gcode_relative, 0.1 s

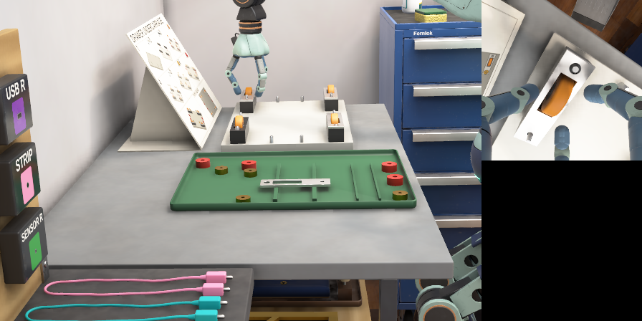R 591 -203 825, 1 0 -100, -99 -14 -1, 55, tips 0 -36 147, 30 18 146, -30 18 146. Base. Camera 208 1843 1238, 19 -94 -28, -98 -19 -4

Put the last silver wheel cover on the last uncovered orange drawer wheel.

G91 G1 X-6.0 Y22.0 Z10.1 A0.0 B0.0 C2.6 S57.6
